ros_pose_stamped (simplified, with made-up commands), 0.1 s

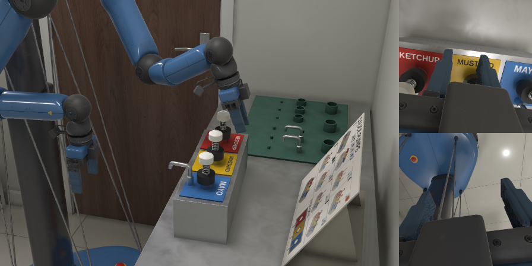R 162 -215 92, 0 0 -100, 0 -100 0, 94. L 582 -54 241, 32 -1 -95, -1 -100 0, 36. Base. Camera 786 -1383 925, -21 86 -47, 97 24 1
right_pose: {position: {x: 0.1622, y: -0.2150, z: 0.0916}, orientation: {x: 1.000, y: -0.002, z: 0.001, w: 0.001}}
right_gripper: {position: 0.0940}
left_pose: {position: {x: 0.5818, y: -0.0543, z: 0.2405}, orientation: {x: 0.986, y: -0.005, z: 0.164, w: 0.003}}
left_gripper: {position: 0.0359}
base: {forward: 0.0000, left: 0.0000, turn_left: 0.000}

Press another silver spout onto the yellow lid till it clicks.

right_pose: {position: {x: 0.1622, y: -0.2149, z: 0.0916}, orientation: {x: 1.000, y: -0.003, z: 0.000, w: 0.001}}
left_pose: {position: {x: 0.6041, y: -0.0095, z: 0.2222}, orientation: {x: 0.985, y: -0.005, z: 0.173, w: 0.001}}
base: {forward: 0.0000, left: -0.0001, turn_left: 0.000}
